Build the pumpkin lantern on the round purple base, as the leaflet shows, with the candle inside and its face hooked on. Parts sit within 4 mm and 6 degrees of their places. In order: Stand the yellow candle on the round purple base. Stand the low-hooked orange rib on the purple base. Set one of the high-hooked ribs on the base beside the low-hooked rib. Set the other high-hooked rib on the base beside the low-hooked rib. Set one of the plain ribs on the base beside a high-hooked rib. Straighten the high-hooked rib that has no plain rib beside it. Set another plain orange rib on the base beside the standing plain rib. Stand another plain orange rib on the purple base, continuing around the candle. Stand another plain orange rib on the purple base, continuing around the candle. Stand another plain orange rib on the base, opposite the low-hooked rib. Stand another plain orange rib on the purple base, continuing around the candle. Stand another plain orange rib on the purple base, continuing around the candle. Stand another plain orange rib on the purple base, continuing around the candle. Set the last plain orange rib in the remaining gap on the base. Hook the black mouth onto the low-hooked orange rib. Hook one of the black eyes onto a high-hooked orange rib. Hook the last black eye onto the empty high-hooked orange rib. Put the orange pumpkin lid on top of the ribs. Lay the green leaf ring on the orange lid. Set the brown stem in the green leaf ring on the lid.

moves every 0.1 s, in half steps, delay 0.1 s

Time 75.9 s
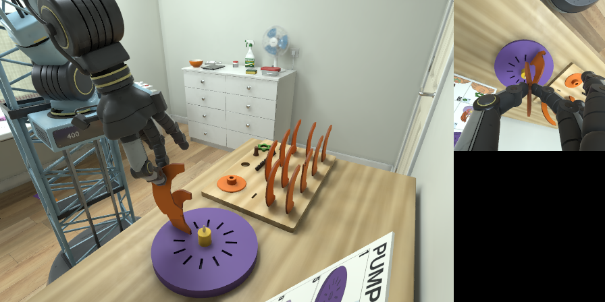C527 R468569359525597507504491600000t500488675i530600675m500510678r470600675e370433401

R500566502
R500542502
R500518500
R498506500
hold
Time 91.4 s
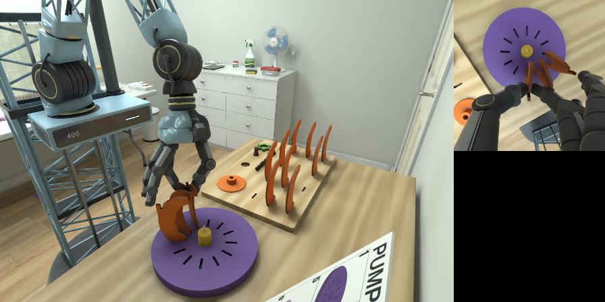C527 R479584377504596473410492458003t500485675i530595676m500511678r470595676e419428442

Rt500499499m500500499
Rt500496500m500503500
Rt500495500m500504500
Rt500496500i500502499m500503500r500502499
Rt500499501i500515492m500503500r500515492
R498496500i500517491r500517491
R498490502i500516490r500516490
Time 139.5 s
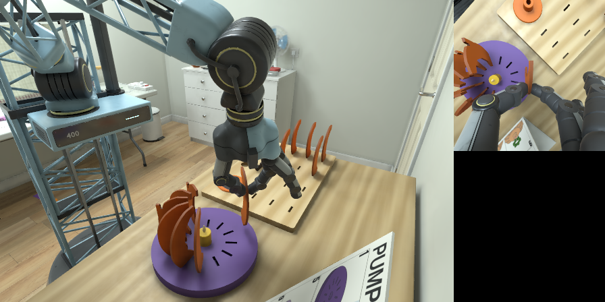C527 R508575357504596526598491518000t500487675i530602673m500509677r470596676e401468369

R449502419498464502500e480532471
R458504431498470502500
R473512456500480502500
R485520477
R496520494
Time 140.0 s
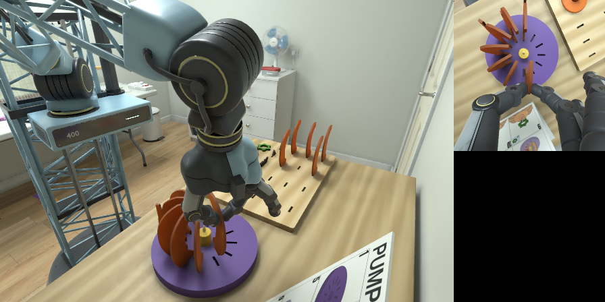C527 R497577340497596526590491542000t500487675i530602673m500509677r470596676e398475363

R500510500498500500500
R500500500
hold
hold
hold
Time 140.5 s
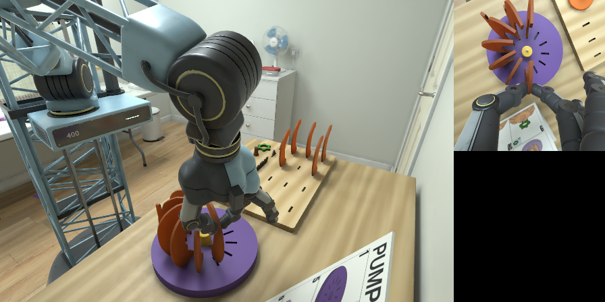C527 R497579339497597526590491542000t500487675i530602673m500509677r470596676e398475363

R500504502
R500508502
R500512502
R500510500
R500510500
R500510500
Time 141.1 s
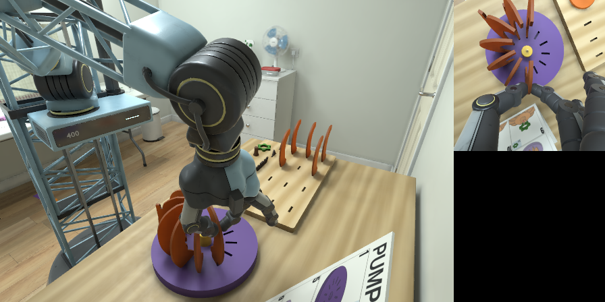C527 R497581339497597526590491542000t500487675i530602673m500509677r470596676e398476362

R500510500
R500510500
R500510500
R500510500
R500510500
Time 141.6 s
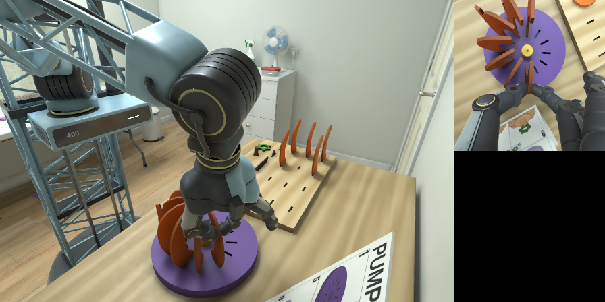C527 R497584340497597526590491542000t500487675i530602673m500509677r470596676e398477362

R500508500
R500506500
R500500500
hold
hold
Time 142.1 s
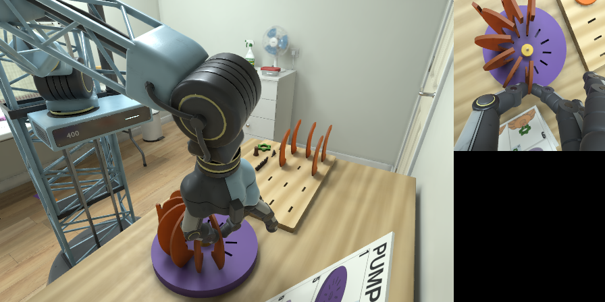C527 R497584339497597526590491542000t500487675i530602673m500509677r470596676e399477362

hold
hold
hold
hold
Rt500512495i500499500m500481491r500499501
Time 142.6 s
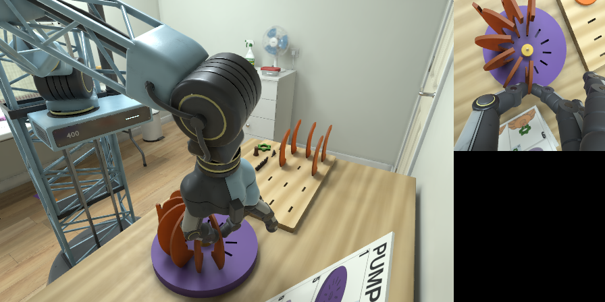C527 R497584339497597526590491542000t500487675i530602673m500509677r470596676e399477362

Rt500505498m500492497r500499500
Rt500499500i500501500m500500501r500500499
Rm500501500r500501500
Rt500499500r500501500
Rt500499500m500500499
Rt500498500m500502499
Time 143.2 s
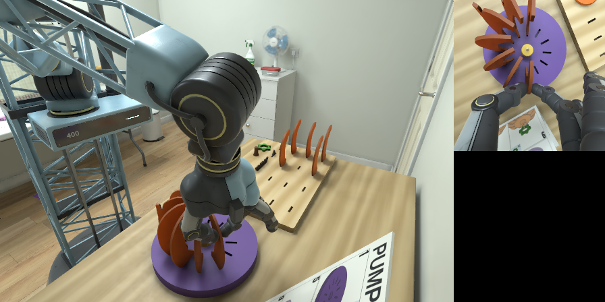C527 R497584339497597526590491542003t500485675i530603673m500512678r470596676e399477362

Rt500496499m500503499
hold
Rt500498500i500506496m500503500r500511494
Rt500499501i500511492m500503501r500517491
R500494500r500517490
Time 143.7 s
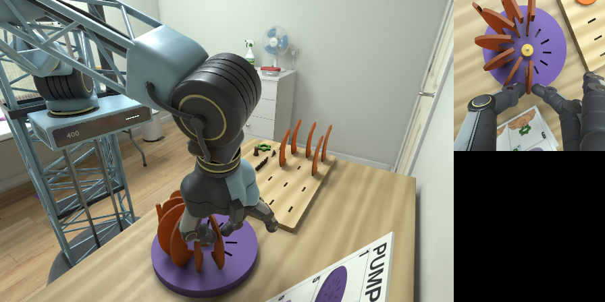C527 R497585339497597526590491542010t500482675i530605672m500515677r470601673e399477362

R500488498i500514489r500516489
R502484494i500513490r500512490
R502482494i500510492r500509492
R504470494r500505495
R504454494
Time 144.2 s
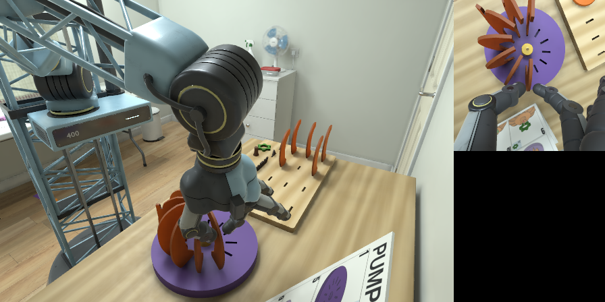C527 R497581338497597526590491542012t500481676i530624658m500516678r470622659e399475363

R510448505500502500500i500502498r500502499
R519454519500506500500i500503497
R535470544500514500500
R552484565500522500500e525482520
R565494582500528500500i500504496
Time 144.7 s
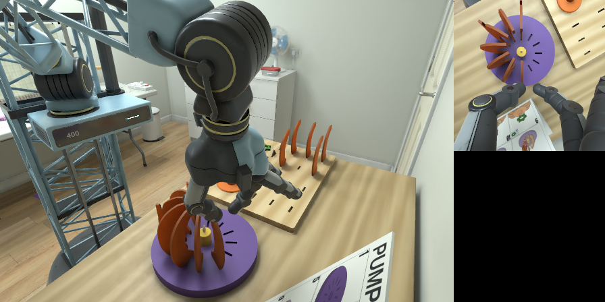C527 R503571344499597526593491536012t500481676i530622660m500516678r470625657e401470367

R568500589500530500500
R570500591500530500500
R570498591500530500500
R570500589500530498500e542486531
R570498589500530498500
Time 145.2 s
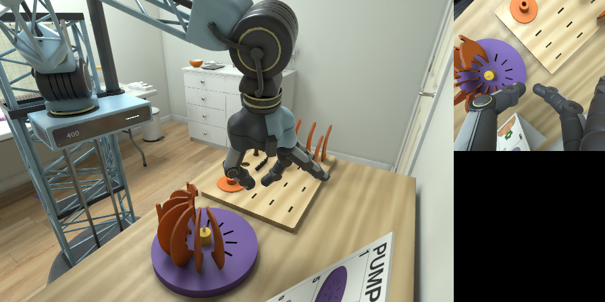C527 R520571366505597525599492510012t500481676i530622659m500516678r470625657e412465376

R568500591500528498500
R570498591500528498500
R570500589500530500500
R570498589500530500500e549490541
R570500591500530498500
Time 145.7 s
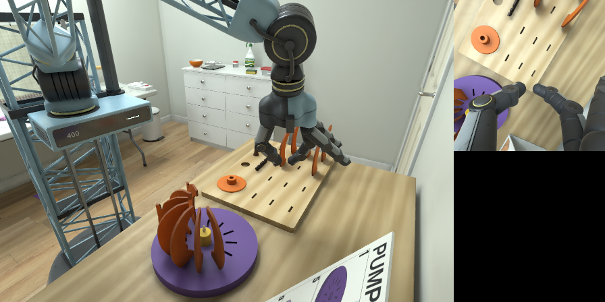C527 R539571389511597523598492484012t500481676i530622659m500516678r470625657e425461387

R570500591500530498500
R568498591500530498500
R570498589500528498500
R570498589500528498500
R568500589500528500500
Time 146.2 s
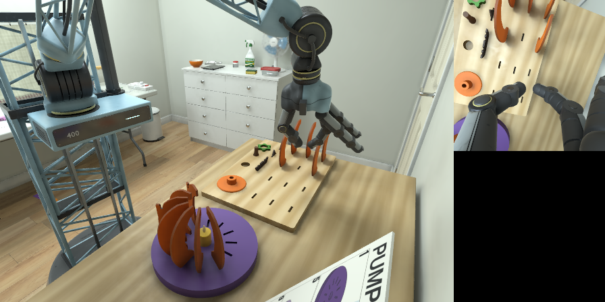C527 R557570411517597519591492459012t500481676i530622659m500516678r470625657e440460401

R561502578500526500500e549504553
R548506563498522498500e539506541
R530514538498514498500e526508526
R515520519500506498500e515508513
R506518504e508506503
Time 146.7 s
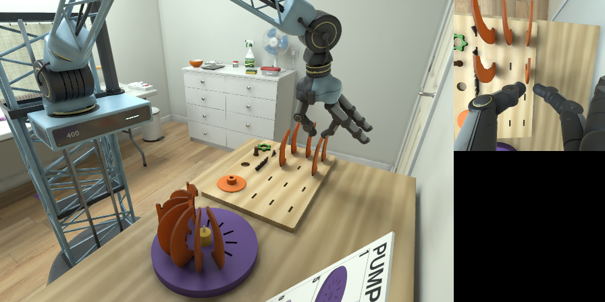C527 R569572427520597515582492443012t500481676i530622659m500516678r470625657e449462410

Re502502498
hold
hold
hold
R498510502t500498500m500502500
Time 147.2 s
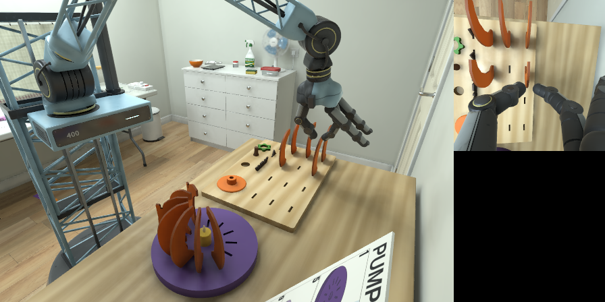C527 R570574427521597516582492443012t500481676i530622659m500516678r470625657e449462410

R498522502
R500540502m500501500
R500548500500502500500
R498544500
R498530500
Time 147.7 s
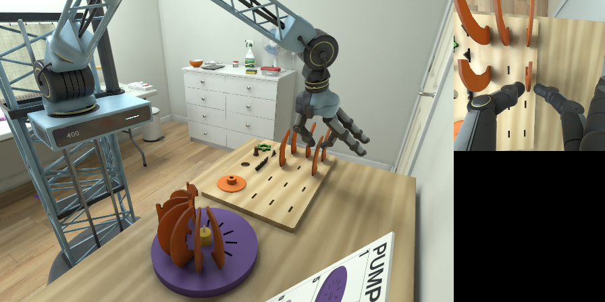C527 R570583428521597516581492443015t500480676i530622659m500518678r470625657e452465409

R498516500
hold
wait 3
Rt500501500i500503497m500499500
Rt500505500m500495500
hold
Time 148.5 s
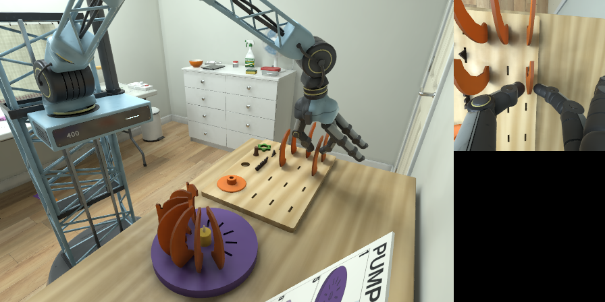C527 R569585428521597515581491443013t500481676i530622660m500517678r470625657e452466409

Rt500505500i500503497m500495500
Rt500505500m500495500
Rt500505500m500495500
Rt500505500m500495500
Rt500504498i500503497m500492496r500499501
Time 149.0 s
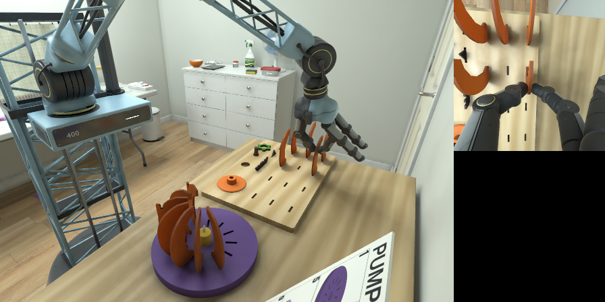C527 R569585428521597515581491443002t500487676i530621661m500512679r470625657e452466409

Rt500509495i500499500m500484491r500495504
Rt500514493i500495504m500477488r500491507
R500498500i500494505r500492506
R500488500i500495504r500492506
R500476500i500496503r500492505
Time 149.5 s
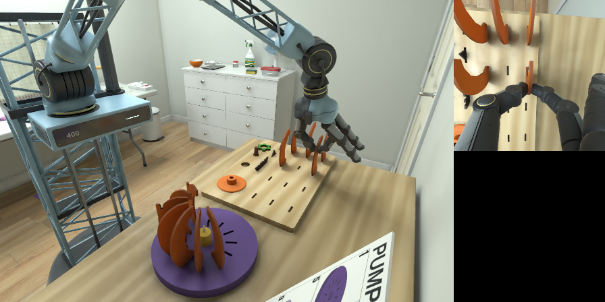C527 R569585428521597516581492443000t500487675i530612667m500510677r470615665e452465409

R496462496500498500500r500492505
R491458487500494500500i500497502r500492505
R476468468500482500500r500492505e472494470
R461484451500472500500r500492505e463502450
R446496430500462500500i500499500r500491504e456510435
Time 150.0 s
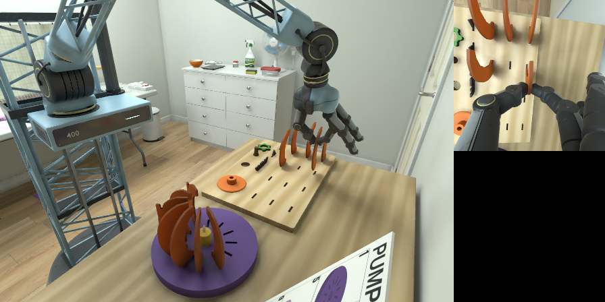C527 R565577422519597517587491452000t500487675i530608670m500510677r470603672e446463405

R439496420500458500500e453512429
R433496416502454502500i500498501r500495502e451518429
R433498414502454502500i500494503e452520433
R435500414502452502500
R435498416500452500500
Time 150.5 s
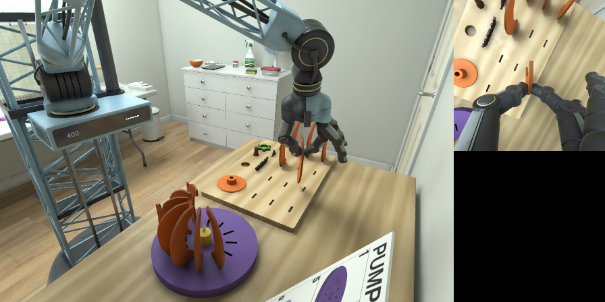C527 R549576402511597524599491490000t500487675i530602673m500510677r470595676e434467388

R433498416500454500500i500495503r500499501
R433500416500454502500
R435498416500454502500e461526453
R435498416500454502500e463526455
R433498416500454502500e463524459
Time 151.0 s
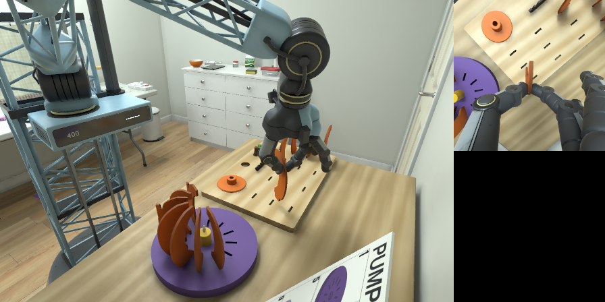C527 R532576380501597526595491530000t500487675i530598676m500510677r470594676e423472375

R435498416500454502500
R435498416500454502500
R435498416500452502500
R435498418500452500500
R439498420498454500500e468518474
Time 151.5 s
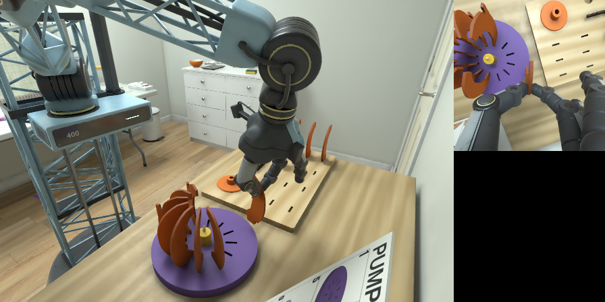C527 R515575359490597524575491566000t500487675i530597676m500510677r470594677e414476368

R444502430498462502500
R457508445500470502500
R474516466500480502500
R487522485
R496516496
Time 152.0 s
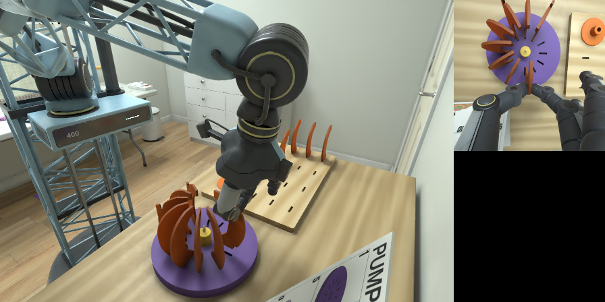C527 R505578346485597521557491582000t500487675i530597676m500510677r470594677e409480363

R500506500
hold
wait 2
R500504502498500500500
R500506502
R500506502
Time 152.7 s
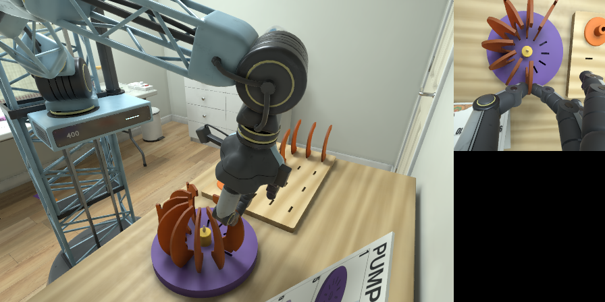C527 R505580347484597520557492581000t500487675i530597676m500510677r470594677e409480363

R498506502
R498508502
R500508500
R500510500
R500510500
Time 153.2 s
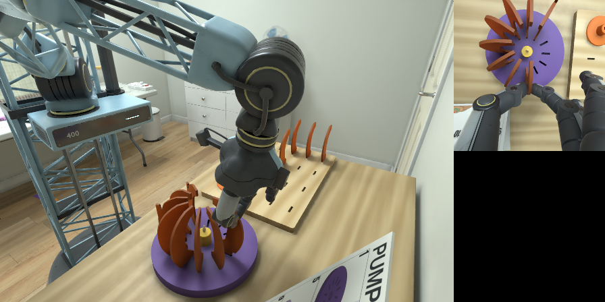C527 R505581347485597520557492581000t500487675i530597676m500510677r470594677e410481363

R500510500
R500510500
R500510500
R500508500
R500508500
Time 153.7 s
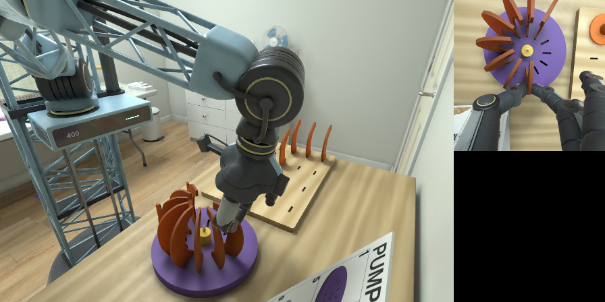C527 R505584347484597520557492581000t500487675i530597676m500510677r470594677e410482363

R500508500
R500500500
hold
hold
hold
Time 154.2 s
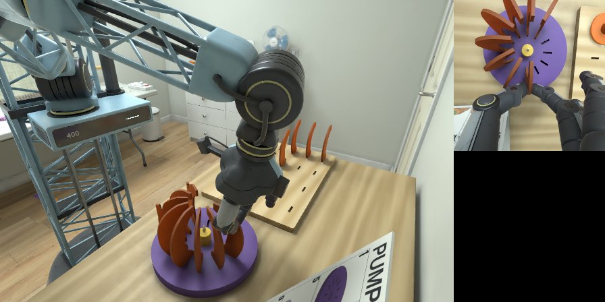C527 R505585347485597520557492581000t500488675i530597676m500510677r470594677e410482363

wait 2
Rt500511495i500500499m500483492
Rt500504498i500500499m500493497
Rt500499500i500501500m500500501
Ri500501500m500501500
Rt500499500
Rt500499500m500500499
Rt500497500m500502499
Rt500496500m500503500
Rm500503500
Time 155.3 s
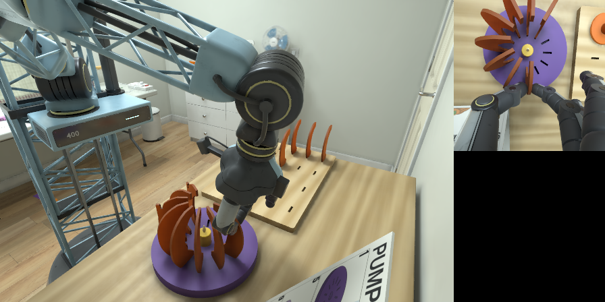C527 R505585347485597520557492581005t500484675i530598676m500513677r470594677e410482363

Rt500498500i500511494m500503500r500513494
R500498500i500516490m500502500r500519489
R502494500i500520487r500518489
R502488498t500499500i500514490r500514490
R504482496i500511491r500513490
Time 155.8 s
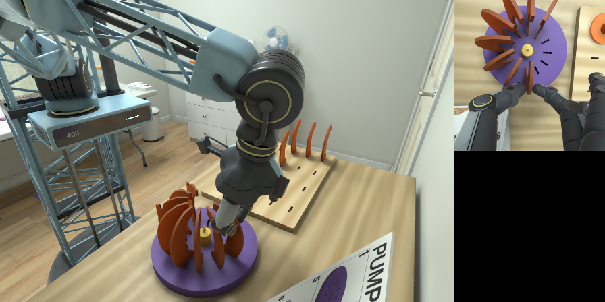C527 R505584347485597520557492581011t500482675i530616664m500516677r470613666e410481363

R506476496i500506495
R506462496r500506495
R506448498i500505496
R511448515500508502500
R518458537500518502500r500501499
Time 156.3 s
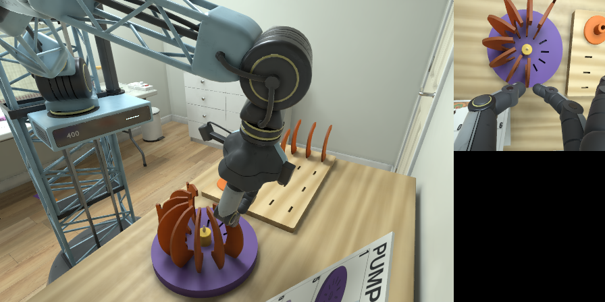C527 R507575346485597520558492581012t500481675i530623658m500516677r470624658e411477366

R528478566500530500500e503474518
R534490586500540500500
R538498599500546500500
R541498605500548500500
R541498605502548498500
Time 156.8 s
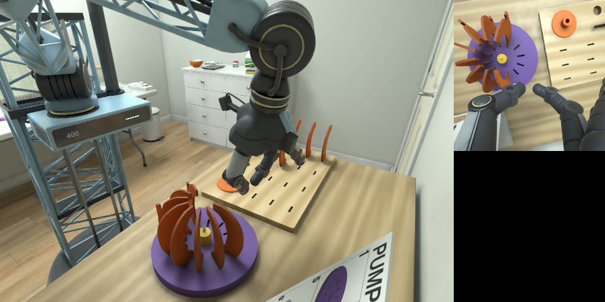C527 R515571365491597523580493560012t500481675i530625657m500516677r470625657e413469373

R541500603502548498500e512466533
R541500603502548498500e514466535
R541500605500548498500e515464541
R539498605500548498500
R541498605500548498500
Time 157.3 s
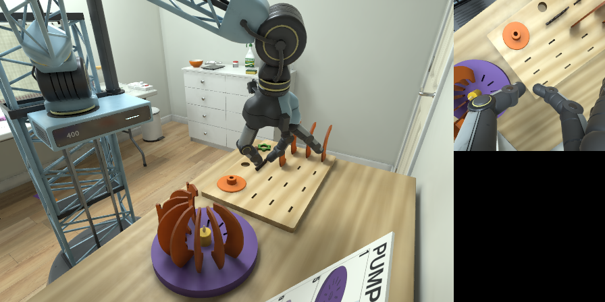C527 R526571392502597525598493521012t500481675i530625657m500516677r470625657e418460383

R541498603502548498500
R541500605500548498500
R539500605500548498500
R541498605500548498500e532466568
R541498603500548498500e534470570
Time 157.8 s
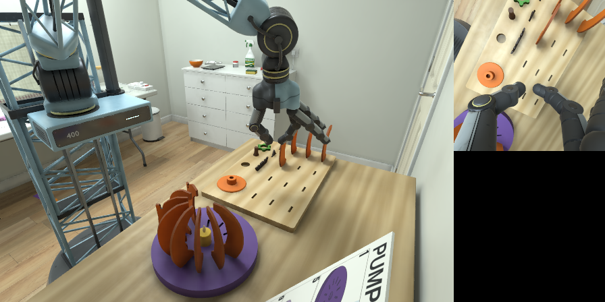C527 R537571418513597522597492479012t500481675i530625657m500516677r470625657e426450400

R539500603500546498500
R536502595500542498500
R529504578500534500500
R519512547500522500500
R511520523500512498500
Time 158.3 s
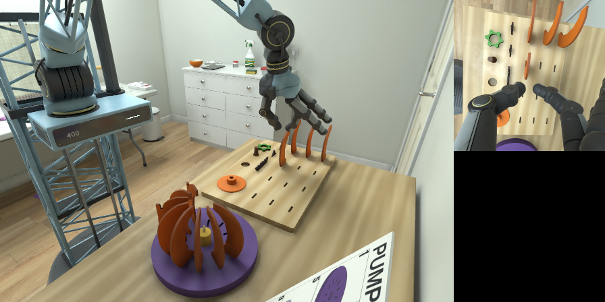C527 R546571441520597516584492446012t500481675i530625657m500516677r470625657e434445417

R504518506
R500508500
hold
hold
hold
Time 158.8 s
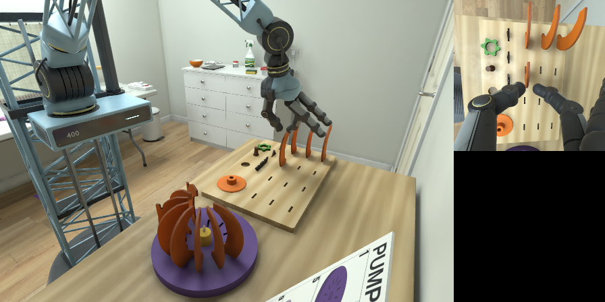C527 R547574443521596515582491443012t500481675i530625657m500516677r470625657e435445418

R500512500t500499500m500502500
R498524500
R498540500
R500546500
R500542500
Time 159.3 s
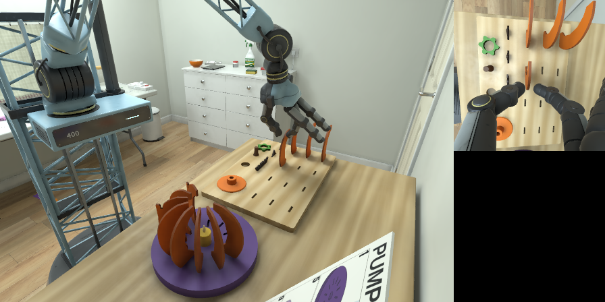C527 R547581443521597516582491443015t500480676i530625657m500518678r470625657e439448417

R500532500
hold
R498504500
hold
hold
hold
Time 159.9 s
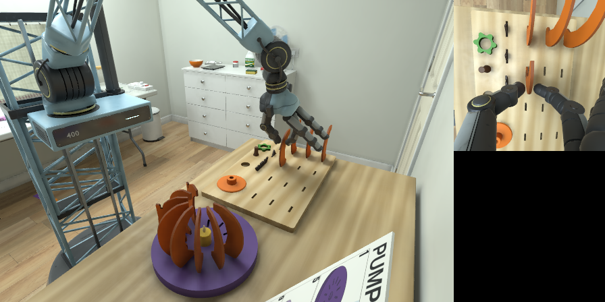C527 R546585443521596515582491443015t500480676i530625657m500518678r470625657e440450417

Rt500503500m500498500
Rt500504500m500496500
Rt500504500
Rt500504500m500496500
Rt500504500m500496500
Rt500504500m500496500
Rt500504500m500496500
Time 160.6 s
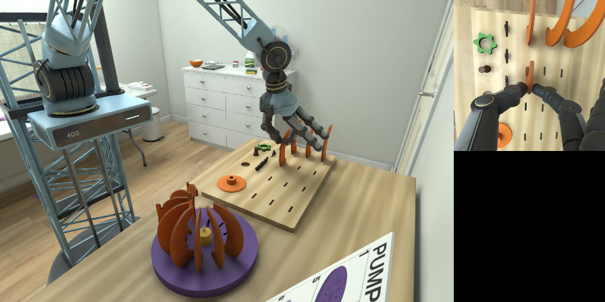C527 R547585443521596515582491443004t500486676i530625657m500513678r470625657e440450417

Rt500502499m500497499
Rt500507497i500496503m500488495r500495504
Rt500512494i500493506m500480490r500493506
R500494500t500513493i500493506m500478489r500493506
R500482500t500514494i500492506r500492506
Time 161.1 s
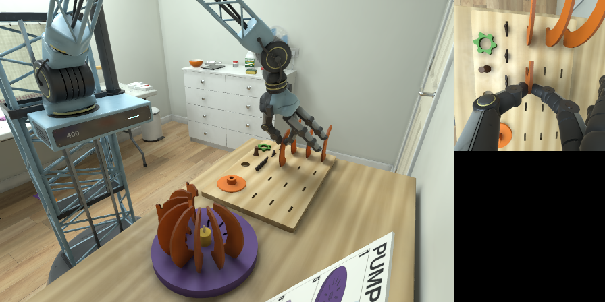C527 R547585443521596515582491443000t500488675i530619662m500510677r470619662e440450417

R500468496500498500500i500492506r500492506e484492495
R497458492500494500500i500492506r500492506e479490489
R490462473500484500500i500492505r500492505
R479476453500468500500i500492505r500492505
R471492428500452500500i500493504r500492505
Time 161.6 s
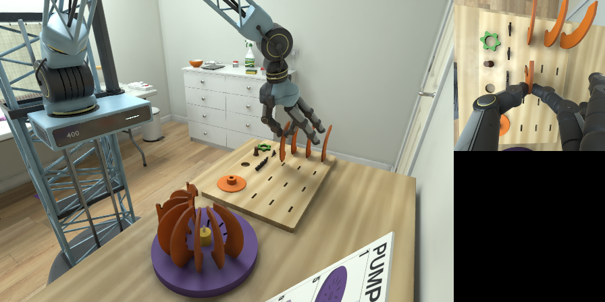C527 R545577438520597517588491453000t500488675i530606671m500510677r470607670e435448412

R464498409502440502500i500493504r500492505
R458498401502434502500
R456498399502430502500e464552405
R456500399500430500500i500497501r500499500e468554414
R458500399500430500500
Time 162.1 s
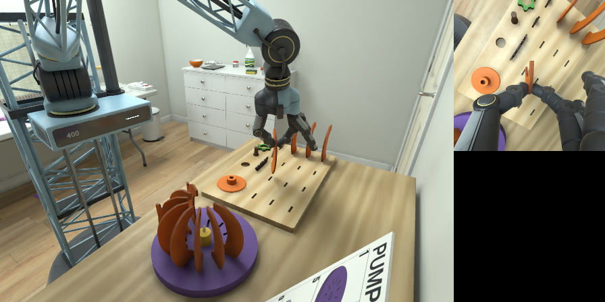C527 R534576414507597525599491508000t500488675i530599675m500510677r470599675e426459389

R458498399500430500500i500497501
R458498401500430502500i500496501r500498501
R458498399500430502500
R460498401500430502500e487544457
R458498401498430502500e486542461
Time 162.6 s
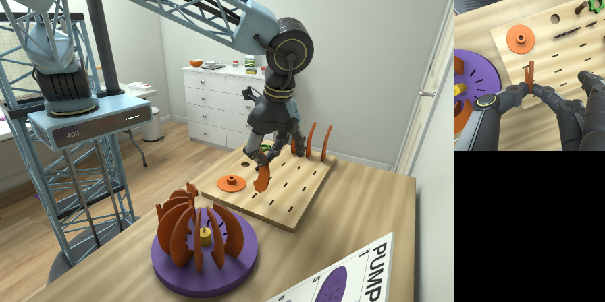C527 R523576388491597525576490564000t500488675i530594676m500510677r470597676e420470375

R458500401498430502500
R458500403498430502500
R458498403498430500500
R462500411498436500500
R469504426498448502500
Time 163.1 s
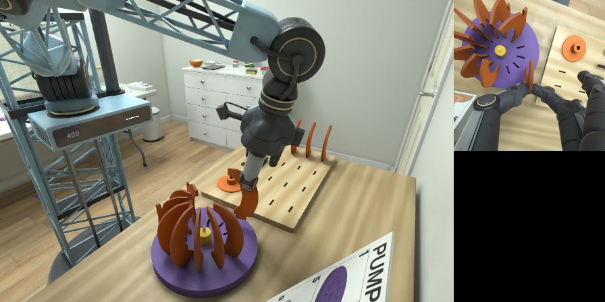C527 R512575364480597515526491596000t500488675i530594676m500510677r470597676e415478368

R481512451498464502500e495518486
R490520475498480502500
R495520490498490500500
R500512498
hold
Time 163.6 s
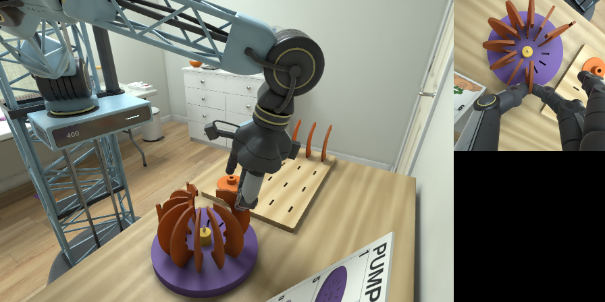C527 R509579356477597510508492599000t500488675i530594676m500510677r470597676e415481365

hold
hold
R500496500500502502500
R498494500502502504500
hold
R498502498502502502500
